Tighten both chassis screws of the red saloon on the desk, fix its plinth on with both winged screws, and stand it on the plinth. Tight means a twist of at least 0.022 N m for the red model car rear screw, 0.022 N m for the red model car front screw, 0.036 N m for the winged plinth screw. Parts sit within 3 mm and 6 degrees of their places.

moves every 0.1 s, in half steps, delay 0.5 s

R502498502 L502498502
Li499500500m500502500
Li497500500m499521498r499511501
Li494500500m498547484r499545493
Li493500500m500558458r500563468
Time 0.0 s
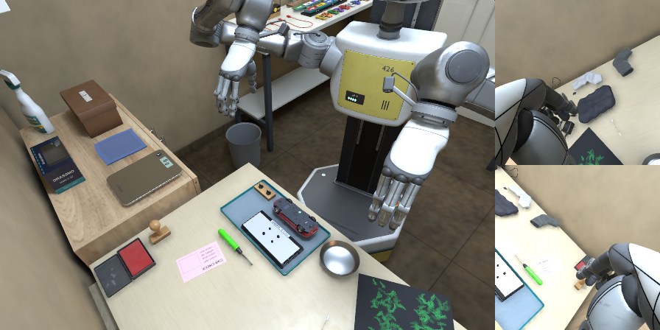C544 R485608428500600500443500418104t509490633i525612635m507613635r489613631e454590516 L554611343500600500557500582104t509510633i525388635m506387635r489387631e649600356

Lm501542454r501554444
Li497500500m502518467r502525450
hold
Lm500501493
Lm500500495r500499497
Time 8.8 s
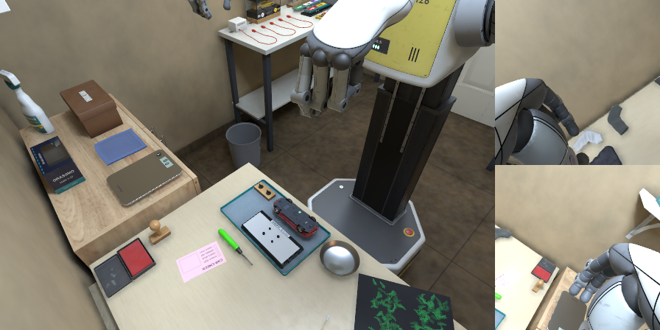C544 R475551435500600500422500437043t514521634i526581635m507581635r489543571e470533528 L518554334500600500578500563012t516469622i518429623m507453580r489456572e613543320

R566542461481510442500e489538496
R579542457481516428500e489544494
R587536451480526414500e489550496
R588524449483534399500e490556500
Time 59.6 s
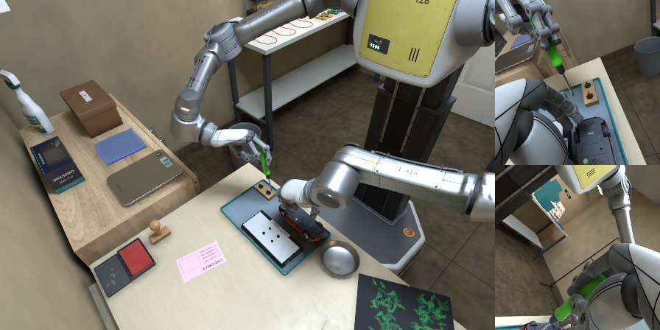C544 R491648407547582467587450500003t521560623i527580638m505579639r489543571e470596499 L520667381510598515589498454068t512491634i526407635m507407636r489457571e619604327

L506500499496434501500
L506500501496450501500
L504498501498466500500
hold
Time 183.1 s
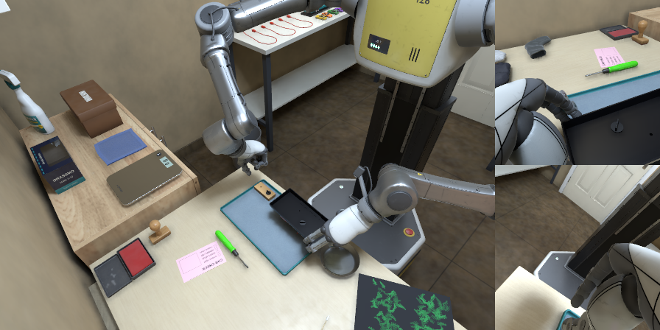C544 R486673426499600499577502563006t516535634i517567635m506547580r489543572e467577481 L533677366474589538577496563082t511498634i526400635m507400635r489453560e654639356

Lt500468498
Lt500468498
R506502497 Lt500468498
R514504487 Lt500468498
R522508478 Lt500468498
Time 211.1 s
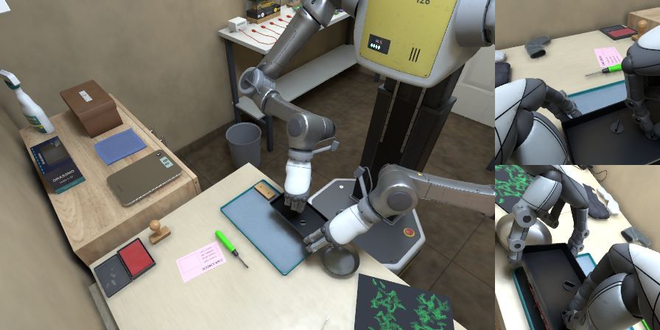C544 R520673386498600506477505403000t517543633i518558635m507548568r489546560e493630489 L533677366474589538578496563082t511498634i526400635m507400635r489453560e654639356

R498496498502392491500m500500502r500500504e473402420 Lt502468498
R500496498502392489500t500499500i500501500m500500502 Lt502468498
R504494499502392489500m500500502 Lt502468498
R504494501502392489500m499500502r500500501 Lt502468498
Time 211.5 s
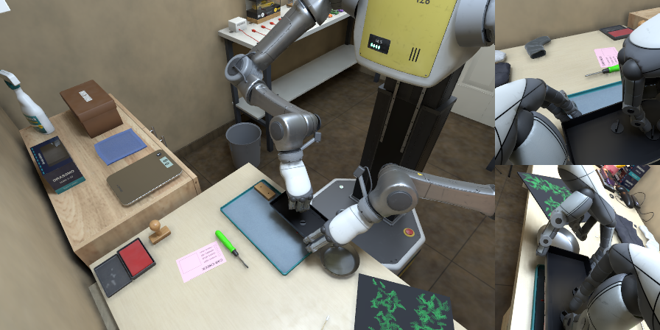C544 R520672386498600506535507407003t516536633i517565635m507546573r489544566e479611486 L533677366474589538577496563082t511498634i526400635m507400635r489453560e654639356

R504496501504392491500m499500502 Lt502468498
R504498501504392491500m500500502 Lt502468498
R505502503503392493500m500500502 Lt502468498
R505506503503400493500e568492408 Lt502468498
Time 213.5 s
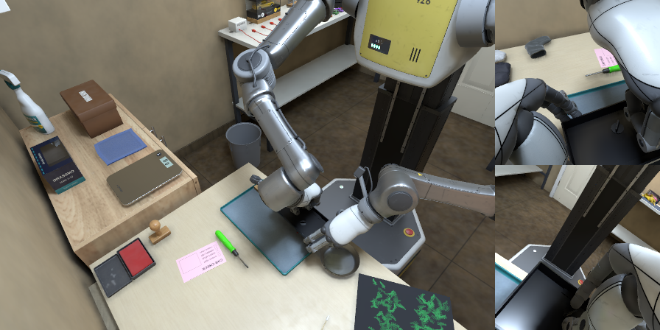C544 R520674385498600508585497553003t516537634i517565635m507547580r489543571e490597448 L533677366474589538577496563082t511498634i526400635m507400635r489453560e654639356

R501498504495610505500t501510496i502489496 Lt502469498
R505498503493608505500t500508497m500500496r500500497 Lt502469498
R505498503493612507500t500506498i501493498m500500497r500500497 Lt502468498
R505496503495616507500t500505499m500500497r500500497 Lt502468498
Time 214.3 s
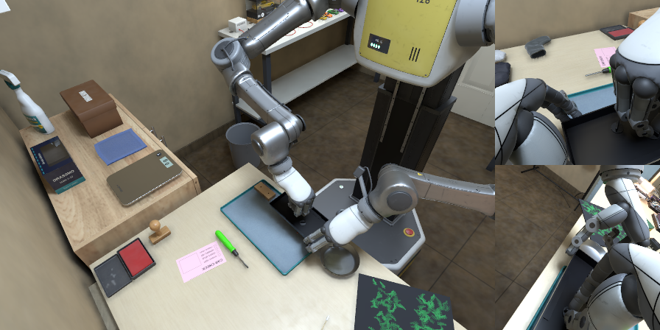C544 R519675386498600508555507417000t518544632i518559634m507547577r489543568e476605483 L533677366474589538577496563082t511498634i526400635m507400635r489453560e654639356

R500498502t500507498m500500497 Lt502468498
Rt500507498m500500497r500501498 Lt502468498
Rt500507498i501492497m500501497r500501499 Lt502468498
Rt500508498r500502499 Lt502468498
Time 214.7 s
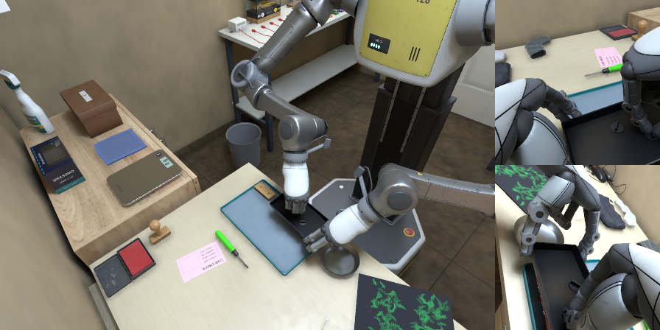C544 R520675386499600506482506402000t518543633i518559634m507547573r489544564e491628490 L533677366474589538577496563082t511498634i526400635m507400635r489453560e654639356

R500496502t500505498i501494498m500501499r500501500 Lt502468498
R500492502t500502499i500498499m500499501r500499500 Lt502468498
R500488502500496500500t500499500i500501500 Lt502468498
R502484500500482500500 Lt502469498
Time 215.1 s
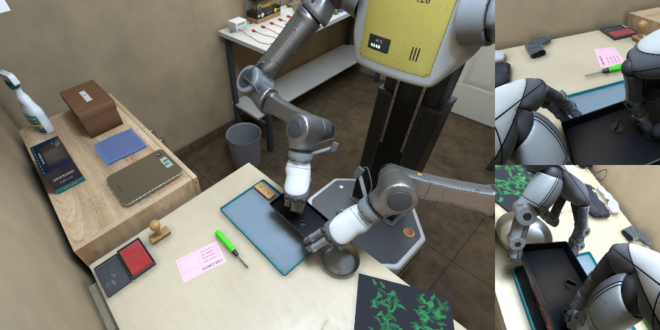C544 R520675386498600506472505404000t517544633i518558635m507547570r489545561e493630489 L533677366474589538577496563082t511498634i526400635m507400635r489453560e654639356

R502486500500460498500t500499500i500502500 Lt502469498
R500492502501430494500t499495500i499505500m500499503r500499504 Lt502469498
R498498502503406493500t499491501i499508501m500499507r500499506 Lt502468498
R498498500501394492500i499508501r500498507 Lt502468498
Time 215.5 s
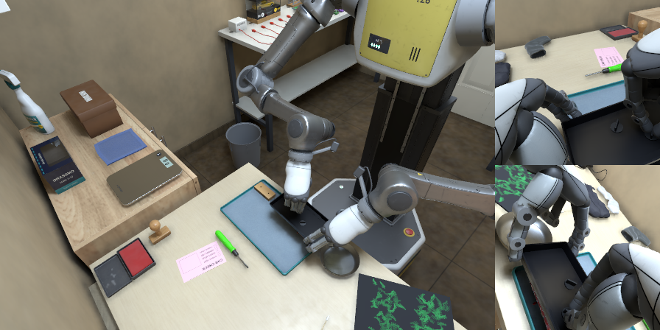C544 R520674386498600506473505404000t517543633i518559635m507548568r489546561e493630489 L533677366474589538577496563082t511498634i526400635m507400635r489453560e654639356

R500496500500392490500t499495501r500499506 Lt502469498
R498496500502394491500m500500502r500500505e465392423 Lt502469498
R498496500502394491500t500498500m500500502 Lt502469498
R504496499502392489500t500499500m500500502 Lt502468498
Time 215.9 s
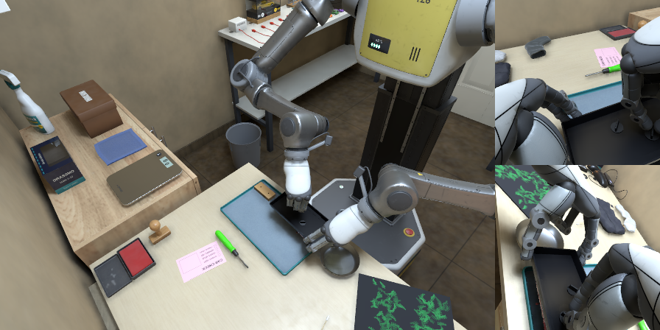C544 R520672386498600506509507401000t517540633i517561634m507547571r489544563e483617488 L533677366474589538577496563082t511498634i526400635m507400635r489453560e654639356

R506492499502392489500m500500502 Lt502468498
R506494501502392491500m500500502 Lt502469498
R504498501504390491500m500501502 Lt502469498
R504502501505390493500 Lt502469498
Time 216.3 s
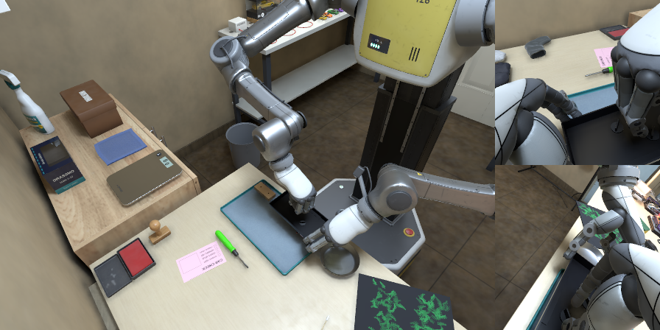C544 R520673386497600506575506435007t516534634i517568635m507546577r489543570e475596475 L533677366474589538577496563082t511498634i526400635m507400635r489453560e654639356

R505504503503394493500e570492404 Lt502468498
R503506504503410495500 Lt502468498
R501506504504432497500 Lt502469498
R501506506502462500500 Lt502469498
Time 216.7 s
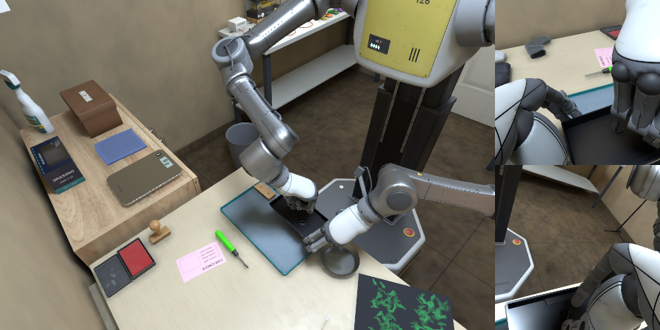C544 R520672385499600505600502495008t516533634i517568635m507546579r489544571e480595461 L533677366474589538577496563082t511498634i526400635m507400635r489453560e654639356

R501500504 Lt502469498
Lt502469498
Lt502468498
Lt502468498
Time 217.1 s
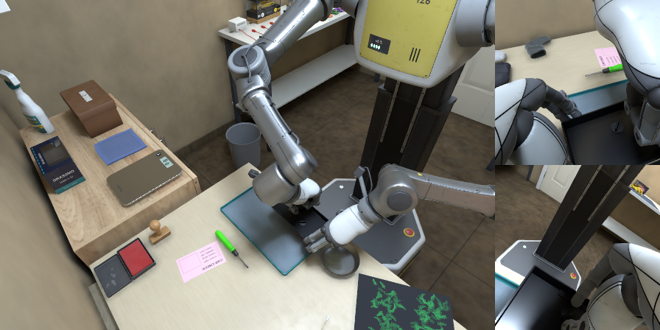C544 R520673385500600506578496563009t516533634i517568635m507547580r489544571e493594443 L533677366474589538577496563082t511498634i526400635m507400635r489453560e654639356

R500500502500504500500t501502500i500499500 Lt502469498
R500502502500520502500t501505500i500496500 Lt502469498
R500502502501544504500 Lt502469498
R500500502499578504500t501505500i500495500e457506551 Lt502469498
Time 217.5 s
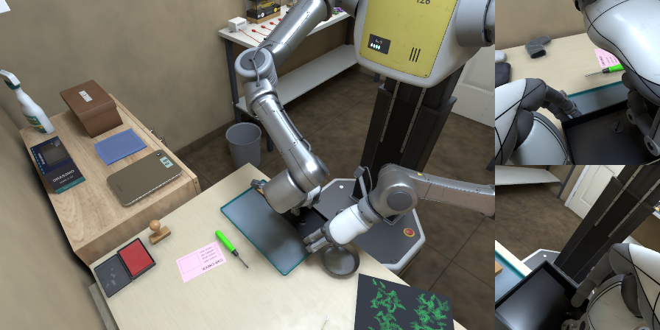C544 R520674386499600507566495575009t516533634i517568635m507547580r489544571e496594440 L533677366474589538577496563082t511498634i526400635m507400635r489453560e654639356

R499500504497606507500t501504500i501495500 Lt502469498
R497500505497618507500t501504500i500501500 Lt502469498i498516501
R497500505497620507500t501502500i500501500e435506610 Lt502469498
R498498502497618507500t500504499i500496499 Lt502469498
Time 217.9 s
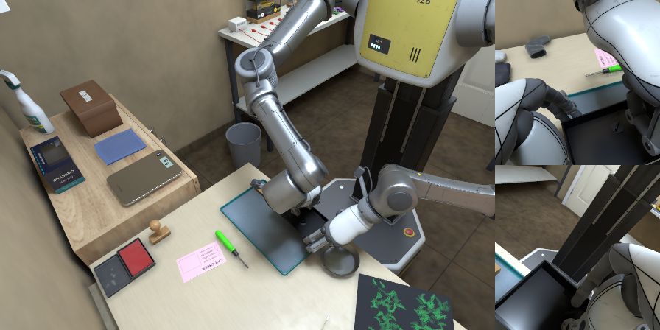C544 R521674385499600508573496568005t516536634i517566635m507547580r489544571e494595442 L533677366474589538577496563082t511498634i526400635m507400635r489453560e654639356

R498498502495614507500t500507497i501490497m500500497r500500497 Lt502469498
R501500504495610507500t501510496i502487496e477536598 Lt502469498
R503498506495606505500t501509497i502490497m500500496r500500497e504578597 Lt502469498
R505498505495610507500t500508498m500500497r500500497 Lt502469498
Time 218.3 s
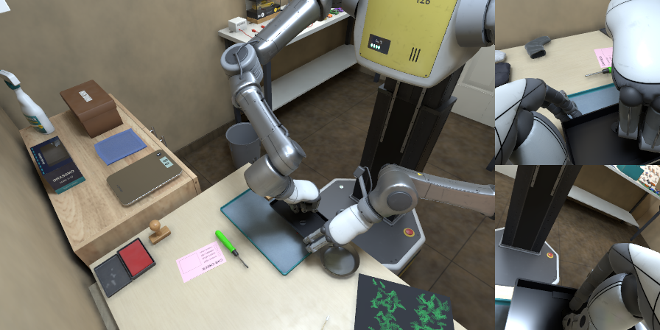C544 R520675385498600508600501501000t517539635i517564636m507547580r489544571e481596461 L533677366474589538577496563082t511498634i526400636m507400635r489453560e654639356

R503498506496616509500t500508498m500500497r500500497 Lt502469498
R505496503494616509500t500508497m500500497r500500497 Lt502468498
R502496502494608509500t500509497i501492497m500500497r500501497 Lt502468498
R502498502495578507500t500508497m500500497r500501497 Lt502468498
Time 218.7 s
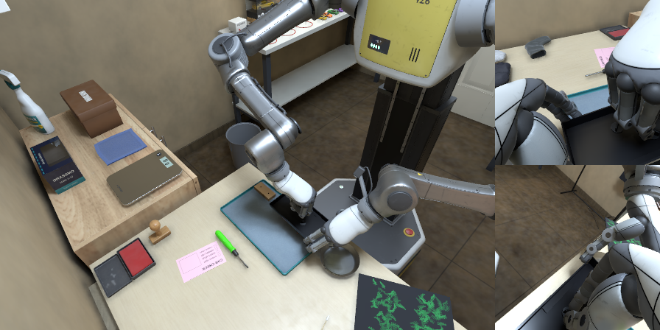C544 R520675385498600508570507429000t517543633i518558634m507547577r489544568e476603480 L533677366474589538577496563082t511498634i525400636m507400635r489453560e655639356

R502498502497538505500t500508497i501491497m500500497r500501497 Lt502468498
Rt500508497m500500497r500501497 Lt502469498
Rt500508497m500500497 Lt502468498
Rt500504499i501496499m500501498r500501499 Lt502468498
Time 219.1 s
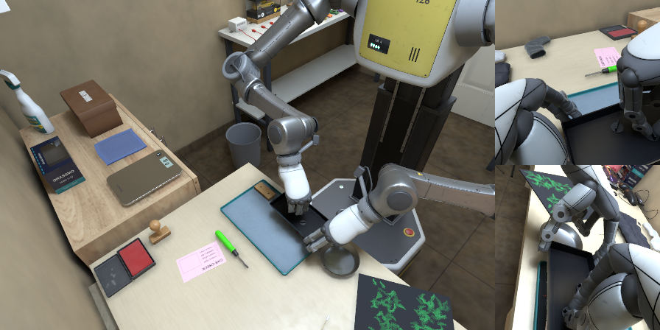C544 R520675386499600508508508401000t517544633i518559635m507547574r489544565e485621489 L533677366474589538578496563082t511498634i526400636m507400635r489453560e654639356

Rt499502499i500499499m500501500r500500501 Lt502468498
R502494502t500501500i500499500m500500501r500500501 Lt502468498
R502490500t500501500i500499500r500499500 Lt502468498
R500486500502490500500t500500499i500499500r500500499 Lt502468498
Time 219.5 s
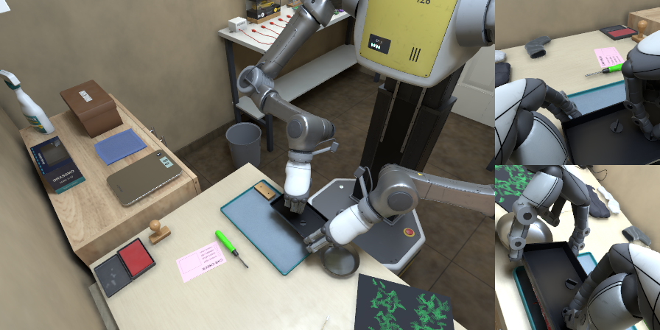C544 R520675386499600506472505404000t517543633i518558635m507548570r489545561e494631489 L533677366474589538578496563082t511498634i525400636m507400635r489453560e654639356

R500484502502472498500t500500499i500500499 Lt502469498
R500490502501444496500t500498500i500502500m500499501r500500501 Lt502469498
R500496500501416494500t499493501i499507500m500501503r500499505 Lt502468498
R500498500501398494500t499491501i499509501m499501505r500497507 Lt502468498
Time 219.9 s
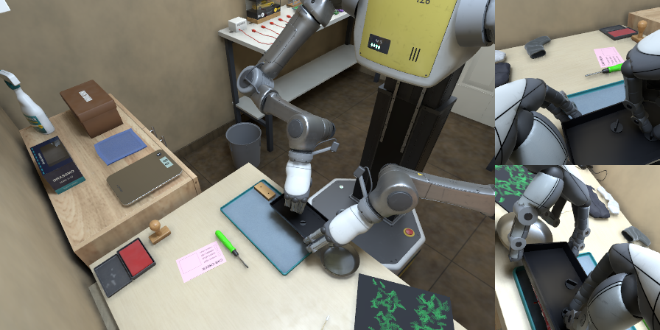C544 R520674386498600506473505404000t517542634i518559635m507548570r489546561e493631489 L533677366474589538578496563082t511498634i525400636m507400635r489453560e654639356

R498496500501392492500m499500505r500498507 Lt502468498
R498496500502392489500m500500504r500499505e451378434 Lt502468498i499516500
R498496500502394489500t500498500m500500502r500500504 Lt502468498
R500496500502394489500m500500502 Lt501468498
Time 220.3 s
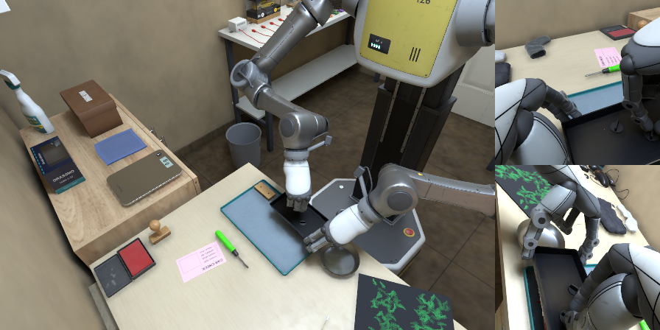C544 R520672386498600507500507400000t517542633i518559635m507547570r489545561e488625489 L533677366474589538577496563082t511498634i525400636m507400635r489453560e654639356

R504494499502392489500i500501500m500500502 Lt501468498
R506494501502392489500 Lt501468498
R504496501502390491500m500500502 Lt501468498
R502500502503390493500 Lt501468498
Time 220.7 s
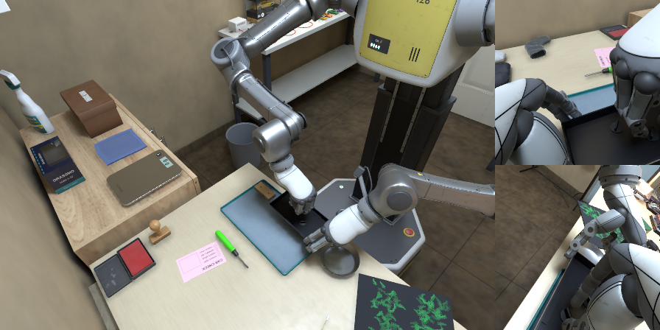C544 R520673385498600507576506435008t516534634i517567635m507548576r489543570e475598477 L533677366474589538577496563082t511498634i526400636m507400635r489453560e654639356

R505504503503392493500m500499501 Lt501468498
R503506504503402493500m500499501e569494410 Lt501468498
R503508504503418495500 Lt501468498
R501504504504446499500 Lt501468498
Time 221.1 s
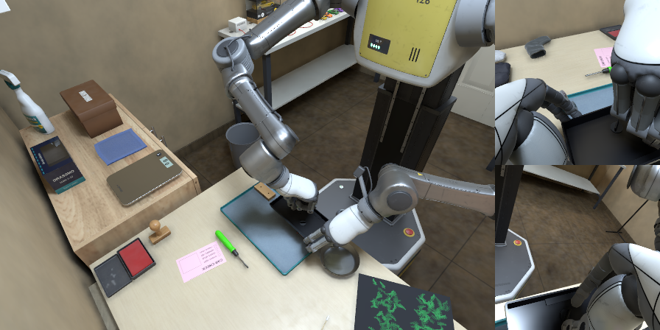C544 R520672385499600506600501506009t516533634i517568636m507548578r489543571e482595458 L533677366474589538577496563082t511498634i526400636m507400635r489453560e654639356

Lt501468498
Lt501468498
R499500504500500500500 Lt501468498
Lt501468498
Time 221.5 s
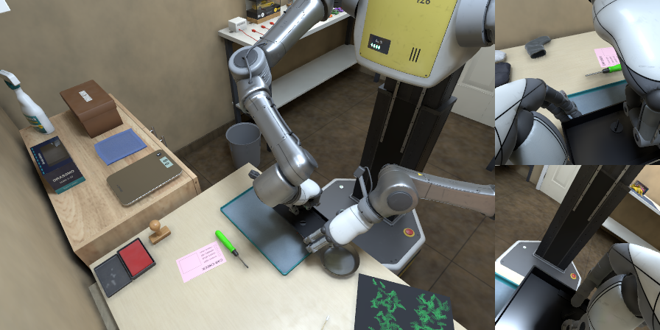C544 R521674385500600506573495568009t516533634i517568636m507547580r489543571e494594442 L533677366474589538577496563082t511498634i526400636m507400635r489453560e654639356

Rt500499500 Lt501468498
R500498502500508500500t500503500i500496500 Lt501468498
R500500502498520502500i500495500 Lt501468498
R500502502498542502500t500504500i500495500 Lt501468498
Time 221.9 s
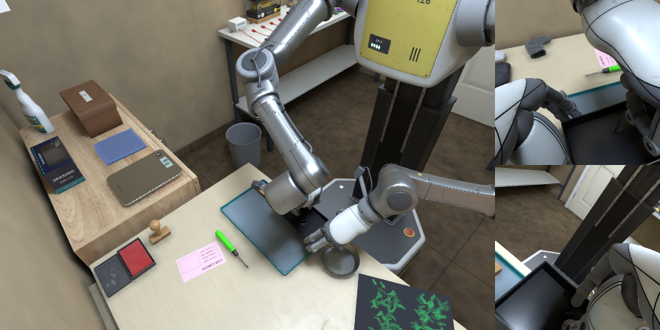C544 R521674385499600508566495575009t516533634i517568636m507547580r489543571e497595439 L533677366474589538577496563082t511498634i526400636m507400635r489453560e654639356

R500500502499566504500t500503500i500495500e463506543 Lt501468498
R499498504499580504500t500503500 Lt501468498
R496498503497586505500t501503501i500501500 Lt501468498
R498500502497586505500t501503500i500501499e449508579 Lt501468498
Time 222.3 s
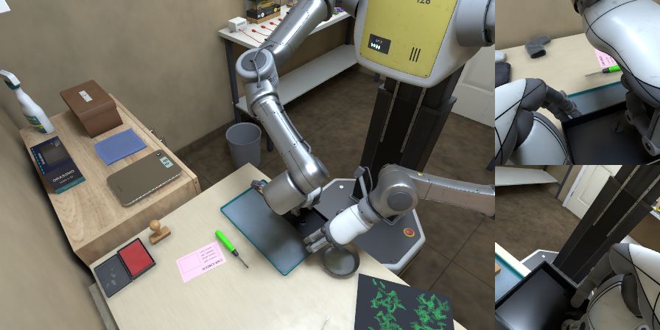C544 R521674385499600508570495571005t516535634i517565636m507547580r489543571e496595440 L533677366474589538577496563082t511498634i526400636m507400635r489453560e654639356

R498500502497586505500t501504500 Lt501468498
R499498504497586505500t501505500 Lt501468498
R499498504497586505500t500503499i500496499 Lt501468498
R499500504497586505500t500506498i501491498m500500497r500501498 Lt501468498
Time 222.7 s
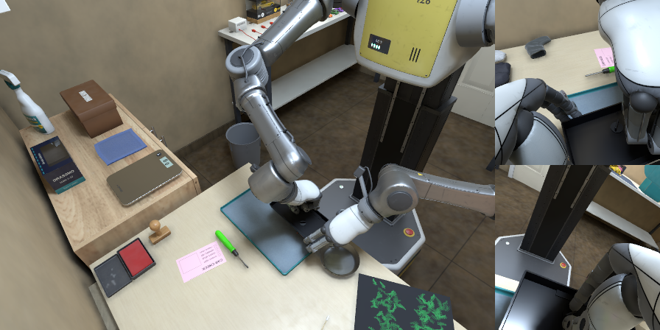C544 R521675385499600507597499526001t516538634i517563636m507547580r489543571e486597452 L533677366474589538577496563082t511498634i526400636m507400635r489453560e654639356

R501498504497586505500t500509496i502487496r500500497 Lt501468498
R501498504497584505500t500510496m500500496r500500497 Lt501469498
R503498504497584505500t500510497m500500497r500500497 Lt501469498
R503498504497582505500t501510497m500500497r500500497 Lt501469498
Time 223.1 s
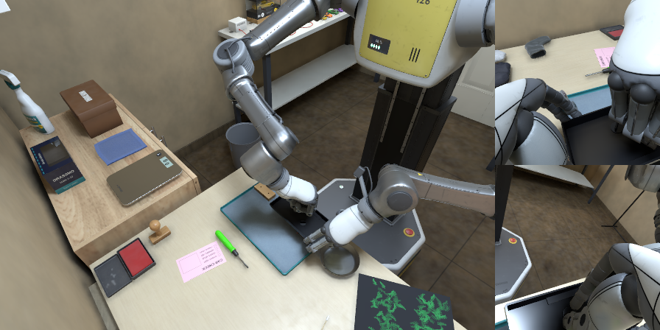C544 R520675385499600507594504466000t517541635i517564635m507547580r489543571e478597468 L533677366474589538577496563082t511498634i526400636m507400635r489453560e654639356

R501496504495576505500t501510497m500500497r500500497 Lt501468498
R500496502497554505500t501511497m500500497r500501497 Lt501468498
R500498502498526502500t501511496m500500497r500501497 Lt501468498
R500498500498508502500t501512496m500500497r500501497 Lt501468498
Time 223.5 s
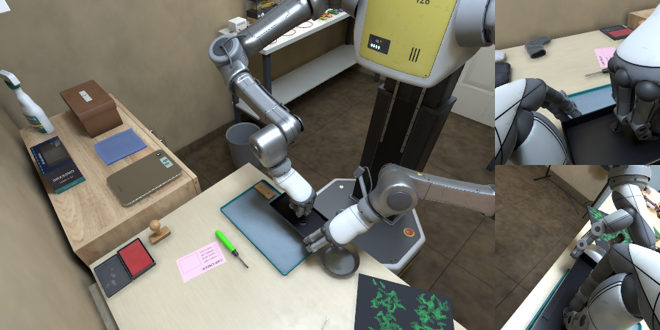C544 R520675386499600507558506419000t517541634i517561635m507547576r489543568e475602481 L533677366474589538577496563082t511498634i526400636m507400635r489453560e654639356

Rt501512496m500500497r500501497 Lt501468498
Rt501512496m500500497 Lt501468498
Rt501511496i501490497r500501499 Lt501468498
Rt500505499i500495499m500500499 Lt501468498
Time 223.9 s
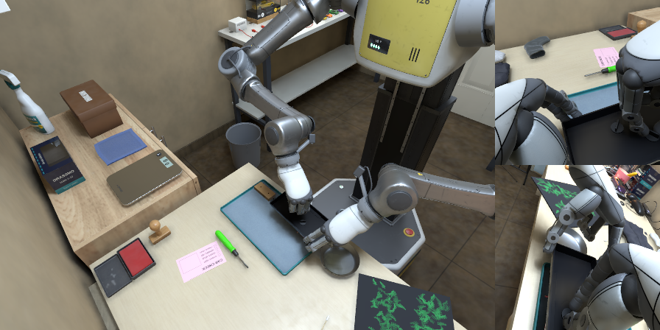C544 R520675386500600506524506403000t517540635i518562635m507547573r489544564e480613488 L533677366474589538578496563082t511498634i526400636m507400635r489453560e654639356

R503496504t500499500i500499500m500500502r500499501 Lt501468498
R503494504500496500500i500500499m500500502r500499501 Lt501468498
R502488502500490500500i500501500 Lt501468498
R502482500500470498500t500500499 Lt501468498
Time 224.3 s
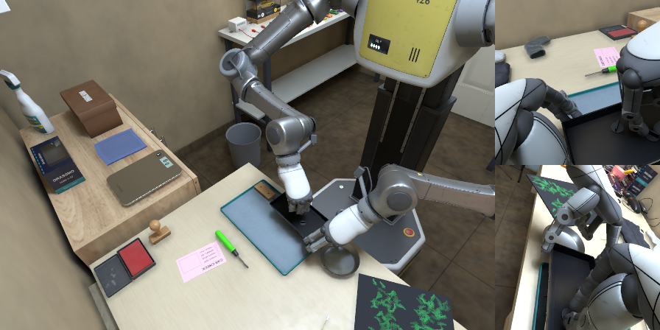C544 R520675386499600506523506403000t517540634i517562635m507548569r489545561e480614488 L533677366474589538578496563082t511498634i526400636m507400635r489453560e654639356

R502480500501446496500t500499500i500501500 Lt501468498
R499480496501424496500t499494500i499505500m500500502r500499504 Lt501468498
R499482492503410493500m500501504r500499506e479400420 Lt501468498
R501486484503404493500m499500505r500499506e504432410 Lt501468498
R506490477502402491500m499501504r500500505e528472401 Lt501468498
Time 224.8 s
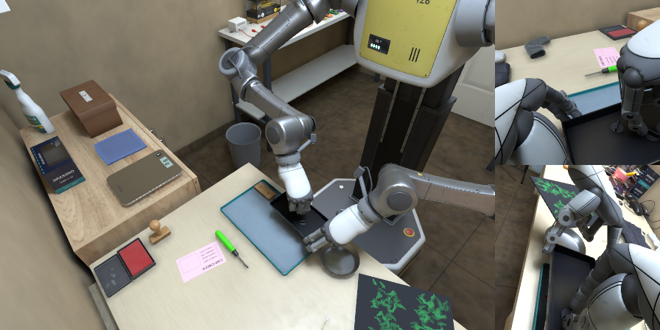C544 R520673386499600506528506404001t517538635i517563635m507548571r489545562e478610487 L533677366474589538578496563082t511498634i526400636m507400635r489453560e654639356

R507494472502400491500m500500502r500500504 Lt501468498
R507494472502400491500m500500502 Lt501468498
R507496474502400491500m500500502 Lt501468498
R507498474503400493500m500500502 Lt501468498
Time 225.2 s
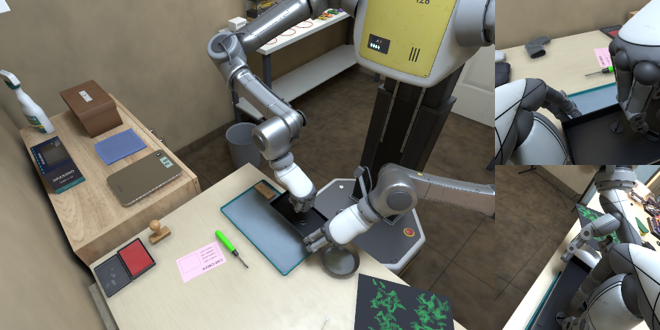C544 R520670384498600506575505434008t516533634i517568636m507548573r489543566e474593473 L533677366474589538577496563082t511498634i526400636m507400635r489453560e654639356

R507506480501406496500m500500502e597498386 Lt501468498
R506514489501414496500e596496405 Lt501468498
R504520497502426498500 Lt501468498
R503522504502442498500m500499501 Lt501468498
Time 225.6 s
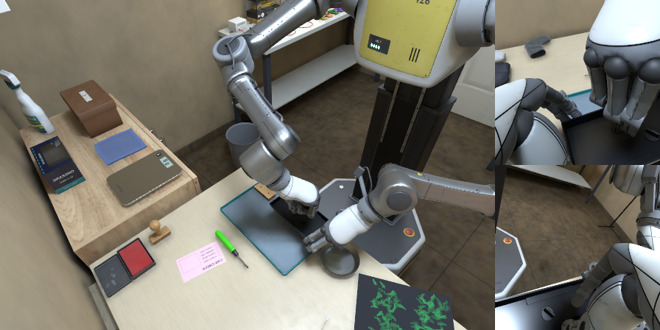C544 R521670378499600506600501498009t516533634i516569636m507548577r489543571e486593451 L533677366474589538578496563082t511498634i526400636m507400635r489453560e654639356

R501516506502462500500 Lt501468498
Lt501468498
Lt501468498
Lt501468498
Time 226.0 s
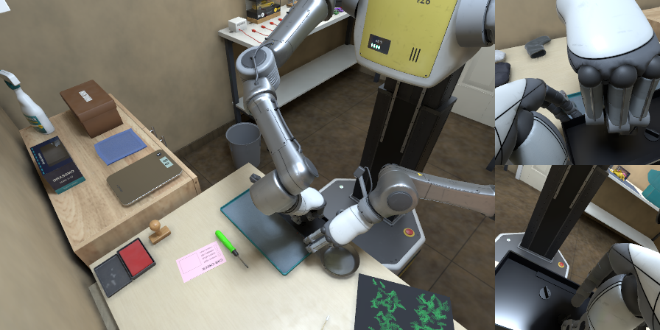C544 R522672374500600506581496558009t516533634i516569636m507548579r489543571e503593433 L533677366474589538577496563082t511498634i526400636m507400635r489453560e654639356

Ri500499500 Lt501468498
R500498502500510500500t501504500i501495500 Lt501468498
R500498502500528502500t501505500i501494500 Lt501468498
R498500502499560504500t501505500i501494500e454504537 Lt501468498
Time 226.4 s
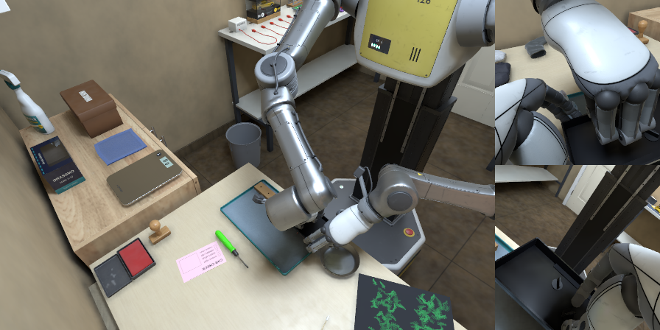C544 R522675375500600507566495575009t516533634i516569636m507547580r489543571e509594429 L533677366474589538577496563082t511498634i526400636m507400635r489453560e654639356

R499500504497594507500t501504500i501494500 Lt501468498
R497498505497616507500t501504500i500499500e400508598 Lt501469498
R497496505497622507500t501504500 Lt501469498
R497496505497620507500t500503499i500494498 Lt501468498
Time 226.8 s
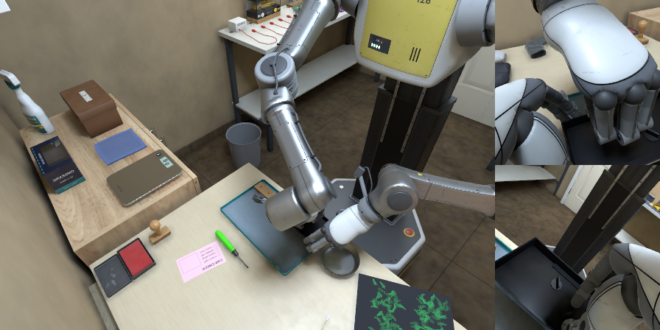C544 R522675374499600508572495569004t516536634i517565636m507547580r489543571e507594430 L533677366474589538577496563082t511498634i526400636m507400635r489453560e654639356

R498498502495616507500t500505498i501488497m500500498r500500498e431492600 Lt501468498
R501498504495610505500t500509496i502486495m500500496r500500497 Lt501468498
R501498506495602505500t500508497r500500497e468524581 Lt501469498
R503498506494596503500t500508497i502489496m500500497r500500497e491568585 Lt501469498
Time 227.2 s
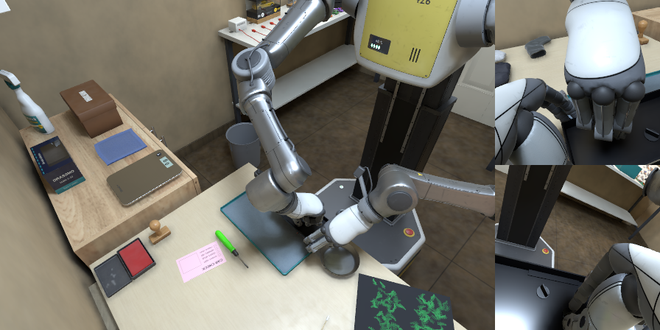C544 R521675374498600507599501512000t517539634i517563636m507547580r489543571e494595442 L533677366474589538577496563082t511498634i526400636m507400635r489453560e654639356

R503498506495600505500t500507498i502490497m500500497r500500497 Lt501468498
R503496506495610507500t500507498m500500497r500500497 Lt501468498
R503496504496610509500t500507498m500500497r500501497 Lt501468498
R504498501496604509500t500508498i501489496m500500497r500501497 Lt501468498
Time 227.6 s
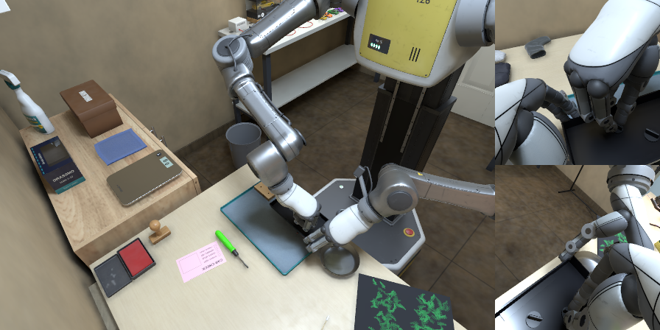C544 R520675374498600508572507430000t517543633i518558635m507547576r489543568e478595466 L533677366474589538578496563082t511498634i526400636m507400635r489453560e654639356

R504498501495572507500 Lt501468498
R502496502497534505500t501509497m500500497r500501497 Lt501468498
R502498502 Lt501468498
R502498502 Lt501468498
